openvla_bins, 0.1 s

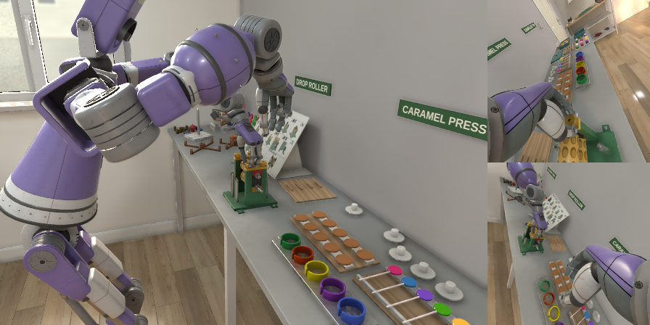R 61 -79 782, -1 94 35, 50 -30 82, 35, tips 15 22 124, 23 71 125, 6 72 125, -10 40 66. L 17 0 1194, -1 93 36, -68 -27 68, 18, tips 15 -30 124, 24 -63 125, 6 -64 125, -10 -42 56. Base. Camera 592, 1 -94 -35

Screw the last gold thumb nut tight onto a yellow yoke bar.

128 128 128 128 128 128 91 128 128 128 128 128 128 128 128 128 128 128 128 128 128 128 128 160 140 9 128 128 128 128 128 128 128 128 128 128 128 128 128 128 128
